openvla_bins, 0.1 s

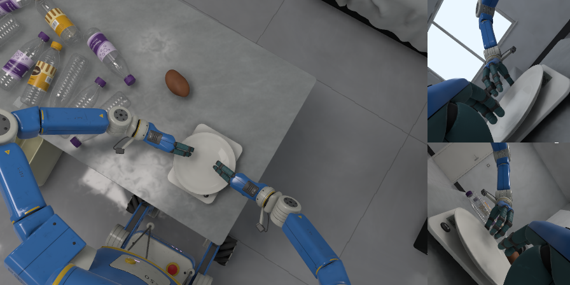R 51 104 1315, -35 -26 90, -74 -52 -43, 96, tips 15 -9 123, 21 103 125, 4 103 125. L -105 20 1329, 53 20 82, -77 -29 57, 50, tips 15 -15 125, 21 -80 126, 4 -79 125. Camera 1356, 0 -16 -99

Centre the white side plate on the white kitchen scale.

129 128 126 128 128 128 254 128 128 128 128 128 128 128 128 128 127 127 127 128 128 128 134 128 128 128 128 128 128 128 128 128
